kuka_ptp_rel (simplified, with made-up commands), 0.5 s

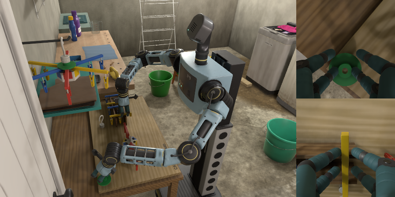R joints 66 56 -82 113 73 -84 -34, 424 -208 882, 0 0 -100, -1 100 0, 16, tips 19 -15 131, 19 17 131, -19 17 131, -19 -18 131. L joints 49 34 -47 69 -115 71 -121, 615 210 858, 26 -32 -91, -77 -63 0, 33, tips 19 25 131, 19 -24 131, -19 -20 133, -19 18 133. Torso joints 721. Base. Camera 612 944 1750, -24 -80 -54, -96 28 1

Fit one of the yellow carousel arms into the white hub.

R: PTP_REL {A1 -0.08, A2 -0.09, A3 -0.03, A4 -0.11, A5 -0.08, A6 0.08, A7 -0.01}
R: GRIP(8.6)
R: SET_thumb({thumb_x 0.0, thumb_y 0.5, thumb_z 0.3})
R: SET_index({index_x 0.0, index_y 0.3, index_z 0.3})
R: SET_middle({middle_x 0.0, middle_y -5.5, middle_z 0.0})
R: SET_ring({ring_x 0.0, ring_y 5.1, ring_z 0.0})
L: PTP_REL {A1 0.03, A2 -0.04, A3 -0.01, A4 -0.08, A5 0.00, A6 0.00, A7 -0.03}
